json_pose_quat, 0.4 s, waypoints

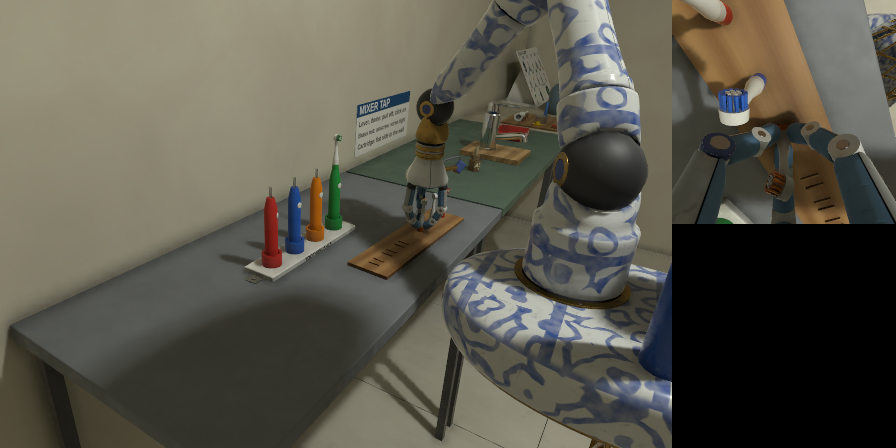R 382 -227 833, 0 0 -100, -50 86 0, 8, tips 0 -12 147, 10 5 147, -10 5 147. Base. Camera 40 739 1274, 46 -79 -41, -86 -51 4
{"arm": {"position": [0.382, -0.227, 0.833], "rotation": [0.002, -0.260, 0.966, 0.000], "gripper": 0.008, "thumb": [0.000, -0.012, 0.147], "index": [0.010, 0.005, 0.147], "middle": [-0.010, 0.005, 0.147]}, "base": [0.000, 0.000, 0.000]}

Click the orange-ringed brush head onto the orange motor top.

{"arm": {"position": [0.383, -0.226, 0.872], "rotation": [0.001, -0.215, 0.977, -0.001], "gripper": 0.000, "thumb": [0.000, -0.004, 0.142], "index": [-0.001, -0.001, 0.140], "middle": [0.001, 0.000, 0.140]}}
